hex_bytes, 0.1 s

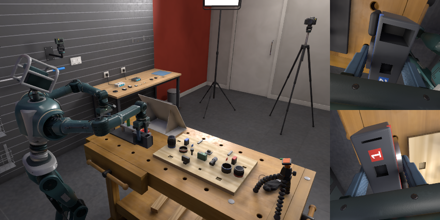R -151 769 1330, 1 100 0, 59 0 81, 56. L -436 768 1537, -1 100 0, -59 0 -81, 56. Base. Camera 969, 0 40 92, 100 1 0

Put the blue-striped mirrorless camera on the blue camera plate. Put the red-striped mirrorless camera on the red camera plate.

8008008008008008009558008008008008008009558678DC7F3
